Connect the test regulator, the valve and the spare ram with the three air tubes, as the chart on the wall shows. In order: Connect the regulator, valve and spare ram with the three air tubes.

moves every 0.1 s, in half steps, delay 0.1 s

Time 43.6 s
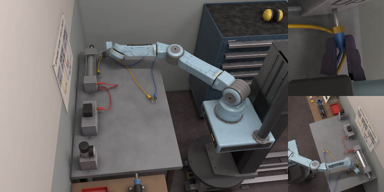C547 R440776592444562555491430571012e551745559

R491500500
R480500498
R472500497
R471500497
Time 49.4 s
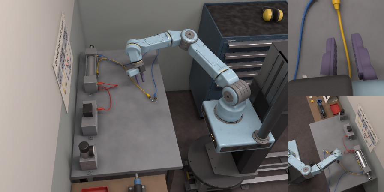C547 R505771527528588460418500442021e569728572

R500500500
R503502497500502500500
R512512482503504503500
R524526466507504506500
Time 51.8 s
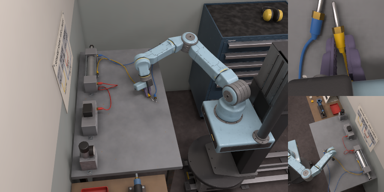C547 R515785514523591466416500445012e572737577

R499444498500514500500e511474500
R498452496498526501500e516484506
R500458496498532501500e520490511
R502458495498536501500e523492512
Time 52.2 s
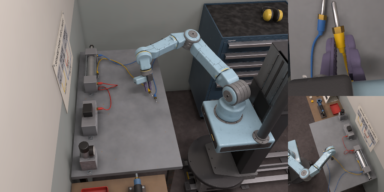C547 R514772513516591462408499460012e575731577

R505458491498538501500e523492512
R506462489498536501500
R508464488498534501500
R509464485498536501500
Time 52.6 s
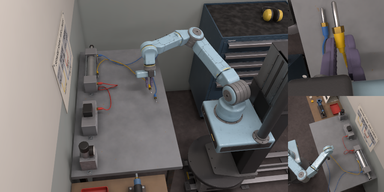C547 R516765512506591458401498483012e579730579

R511466484496536502500
R514466483496536500500e521492508
R514466483497536499500e520488506
R513468484498534501500e519482503
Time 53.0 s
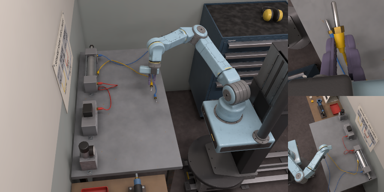C547 R518757508493590456401498511012e584727581

R514466483498536501500e520478502
R514466483498536501500e520476500
R514468483498536501500e518472497
R514468483498536501500e517470495
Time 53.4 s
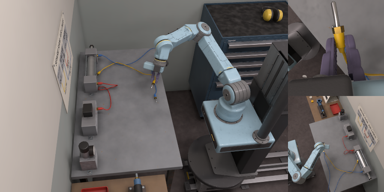C547 R521750504481589459407497537012e588722582

R513468486498536501500
R513466486498536501500
R514466483497536499500
R514468483497536499500
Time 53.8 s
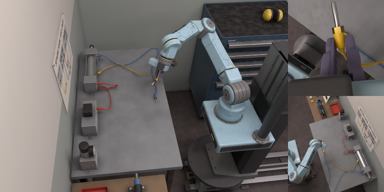C547 R524743501470588465421497561012e593715580

R513466486498536501500e517462484
R515466485498536501500e516460482
R515468485498536501500e516456478
R515468485498536501500e517454475
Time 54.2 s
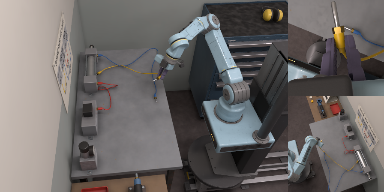C547 R527736498461588473440498580012e596706577

R515468485498534501500e517454473
R515466485498534501500e518454471
R515466485498536501500
R516468487497536499500
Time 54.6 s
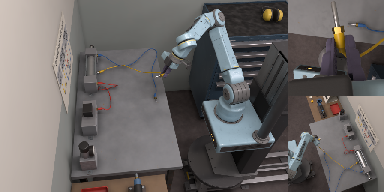C547 R531728494454587483464499593012e601696571

R516468487499534498500
R514470487500532500500
R509482490498520501500
hold
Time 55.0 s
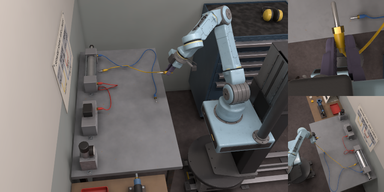C547 R534722491451587495488500599012e605686563

R498500501500500500500
R500500500
hold
hold
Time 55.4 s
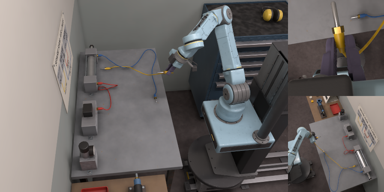C547 R534722491451587495489500599012e605685562

hold
R481514491
R461530480499500498500
R442542471e437508480
R434548468497500499500
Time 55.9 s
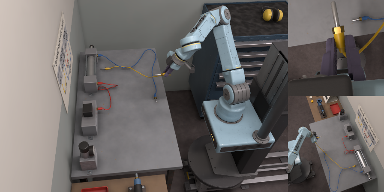C547 R530725489451587494489500599012e601685560

R428554464
R424556461498500501500
R422556462498500501500e417528469
R421558462497500499500e414536468
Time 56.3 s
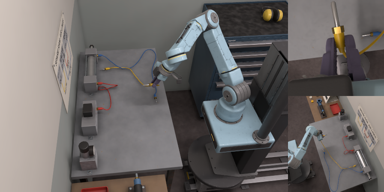C547 R515736481452587493489502599012e585688554

R423558464e421538464
R425558463497500499500e425542463
R422558462e427546462
R422558462e428548459
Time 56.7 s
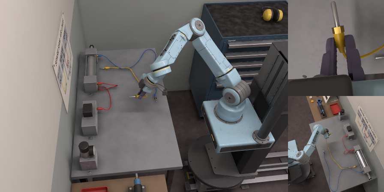C547 R495750472453588491489504599012e563699544

R422558462498502501500
R423558464497502499500
R427554468497500499500
R432548475
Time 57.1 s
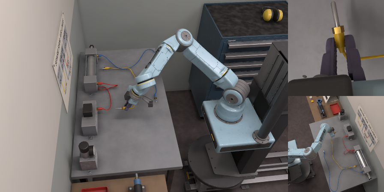C547 R479763464454588490489506599012e549709534

R440542482498500501500e461548471
R449534487e467544475
R460528493e476534480
R472518495
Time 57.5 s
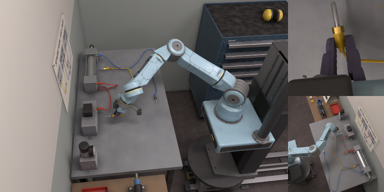C547 R468770461454588489489507599012e543717529

R484510498
hold
hold
hold
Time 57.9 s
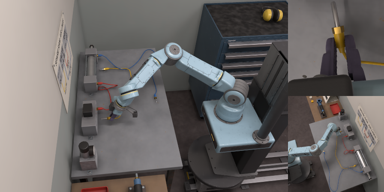C547 R464773460454588489489507599012e541720527

R497502488
R493506475
R492510466
R490510467
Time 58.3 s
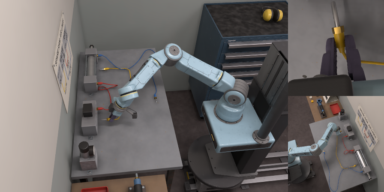C547 R463774456454588489489507599012e539721523

R489508474
R486506482
R488502492
R488500498
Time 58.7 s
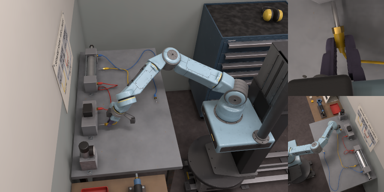C547 R460775452454588489489507599012e538722519

R488500498
R488502498
R488500498
R485498500
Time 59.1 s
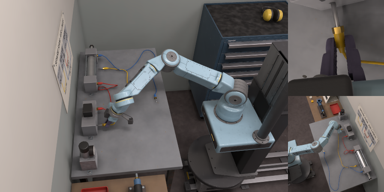C547 R458775451454588489489507599012e537723517

R489500500
hold
hold
R489500500
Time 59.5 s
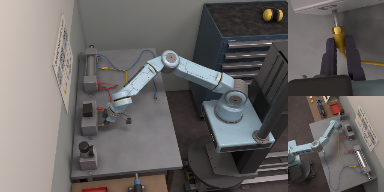C547 R456775451454588489489507599012e536724516

R480500500
R473500499
R471502499e489518481
R469502498
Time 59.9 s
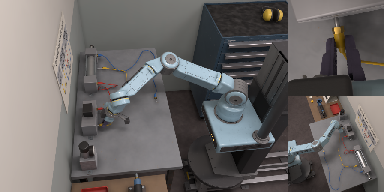C547 R454775451454588489489507599012e535725513

R469502498
R478502501
hold
hold
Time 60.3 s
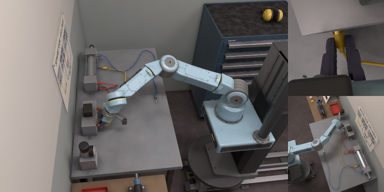C547 R451775450455589489490507599012e534727510

R492502501
R501502502
R502502504
hold
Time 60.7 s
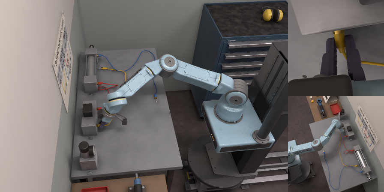C547 R451775450454588489489507599012e534726512

hold
R499500503500502500510
R498500501500502500509
hold
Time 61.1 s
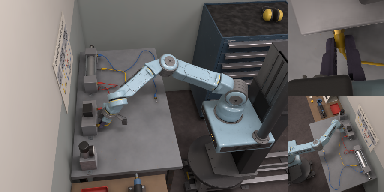C547 R451775450454588489489507599014e534726512

hold
hold
hold
hold
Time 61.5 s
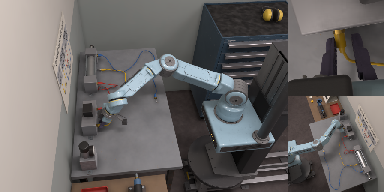C547 R451775450454588489489507599021e534726512

hold
hold
hold
R511480504
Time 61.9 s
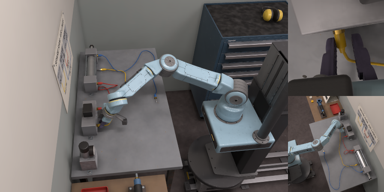C547 R451775450454588489489507599021e534726512

R521458508
R528450534500498500500e522464541
R529460562502496499500e525472563
R522482591503496501500
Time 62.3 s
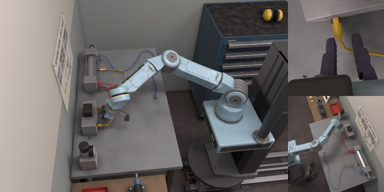C547 R455768453453588489489507599021e537721516

R514496603
R508504610500496500500
R508506610502496499500e532506580
R510504613503496501500e537510580
